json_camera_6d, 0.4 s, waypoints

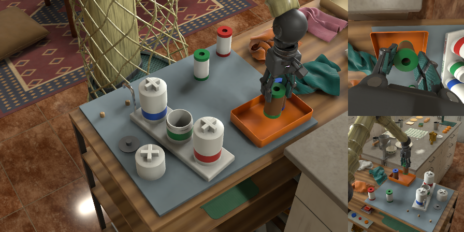R 298 -74 1370, 1 67 74, -96 21 -18, 51. Camera 1940, -2 -67 -74
{"arm": {"position": [0.298, -0.074, 1.370], "rotation": [0.273, 0.712, -0.647, -0.962, 0.210, -0.176], "gripper": 0.051}}

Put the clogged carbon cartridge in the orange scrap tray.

{"arm": {"position": [0.314, -0.067, 1.382], "rotation": [0.248, 0.717, -0.651, -0.969, 0.191, -0.158], "gripper": 0.043}}
